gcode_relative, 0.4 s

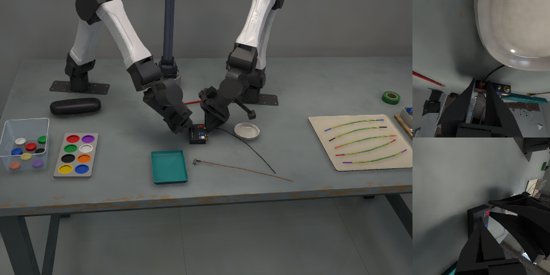R 275 99 30, -8 71 -70, -34 64 69, 0. L 261 153 15, 7 -63 -77, 99 12 0, 27. Camera 1381 96 865, -78 4 -62, -1 100 7

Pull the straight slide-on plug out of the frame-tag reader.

T2 G91 G1 X-0.1 Y0.1 Z-0.5 A0.1 B0.0 C-0.2 S16.1
